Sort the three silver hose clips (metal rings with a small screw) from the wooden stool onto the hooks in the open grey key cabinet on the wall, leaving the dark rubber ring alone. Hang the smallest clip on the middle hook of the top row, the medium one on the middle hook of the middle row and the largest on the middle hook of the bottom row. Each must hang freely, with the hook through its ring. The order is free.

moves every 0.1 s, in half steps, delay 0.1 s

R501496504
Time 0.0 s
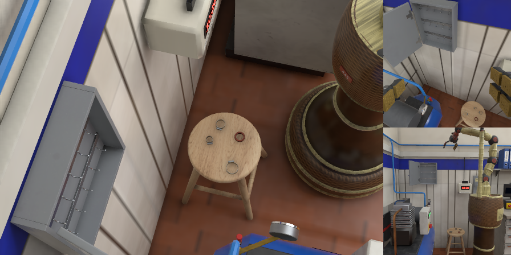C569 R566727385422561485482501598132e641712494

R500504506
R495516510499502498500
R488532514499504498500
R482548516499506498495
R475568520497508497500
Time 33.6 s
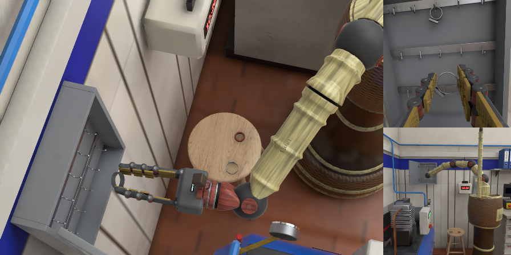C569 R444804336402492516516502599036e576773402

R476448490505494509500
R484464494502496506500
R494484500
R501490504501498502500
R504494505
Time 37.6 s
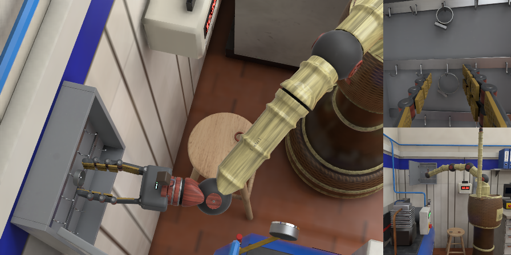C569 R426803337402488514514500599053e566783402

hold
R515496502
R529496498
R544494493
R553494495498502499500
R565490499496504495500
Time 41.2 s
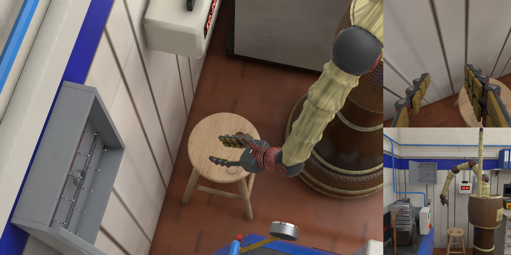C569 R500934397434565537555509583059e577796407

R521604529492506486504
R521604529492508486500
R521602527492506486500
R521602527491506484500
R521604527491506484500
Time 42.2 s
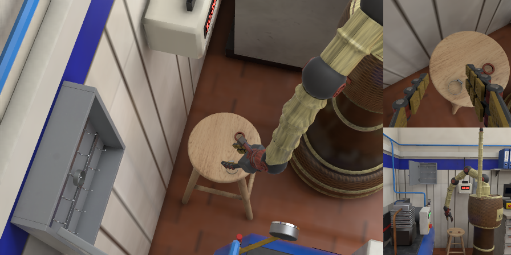C569 R510991410458584535567503574063e564836411

R502600520492506486503
R498588515492504488500
R497572511493502492500e509582537
R496550507494502493500
R498530507
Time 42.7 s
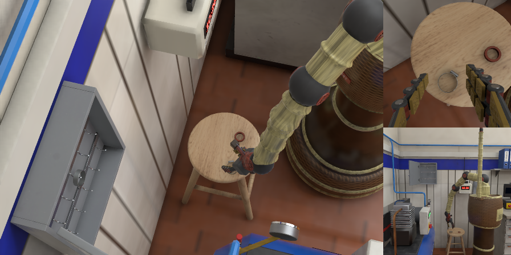C569 R510999414469590531571500570066e562856417

R497512503498500499500
hold
hold
hold
hold
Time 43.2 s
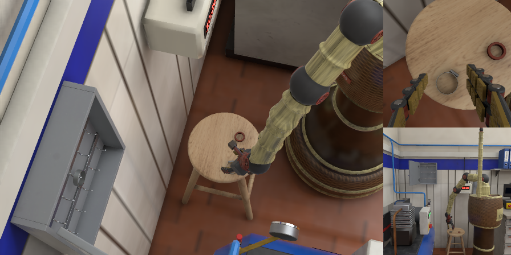C569 R509999415471591530571500570066e562858418

hold
R500496500
R499496498
hold
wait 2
R501508502
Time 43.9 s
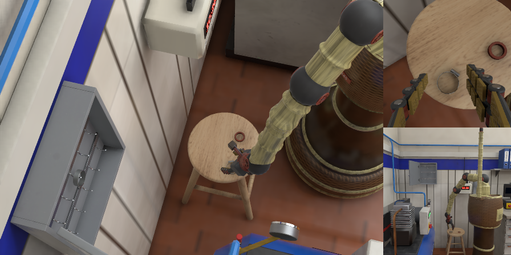C569 R509999414471591530571500570066e562858418

R502520501
R503530503498502501500
R502530501
R501528502
R502526501
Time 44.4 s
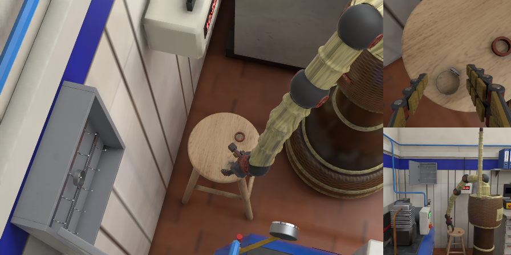C569 R509999414471591530572500569066e563866419

R501518502
R501512502
hold
hold
R501496502
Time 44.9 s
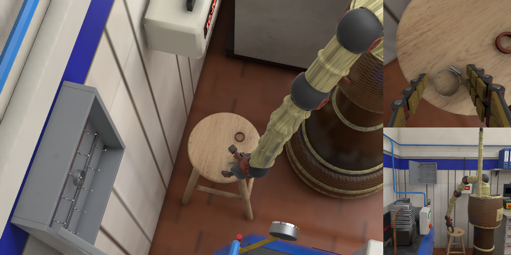C569 R509999414471591530572500569066e564870419

R502498501500500500473
hold
R501496502
hold
hold
hold
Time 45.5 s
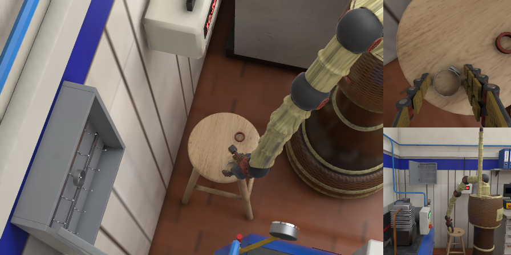C569 R510999414471591531572500569050e564870419

hold
hold
R502496501
R502486501500500500490
R501472502
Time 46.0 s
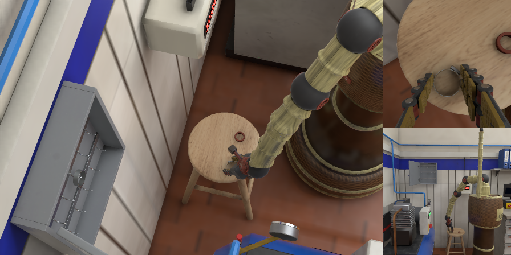C569 R509999414471591530572500569046e564870419

R499452502
R503442503
R502444501
R501456504
R501474504
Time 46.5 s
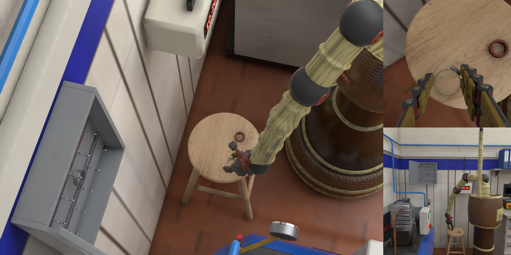C569 R509999414470591530572500570046e562857418

hold
R503496503500500500500
hold
R501496502
R501494502
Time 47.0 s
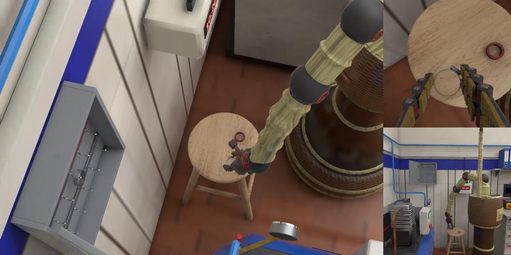C569 R509999414471591530572500569046e562855418

R501478502501498504500
R500458500502498506500
R498434499505496509500
R497416497507494510500
R494400493508494514500
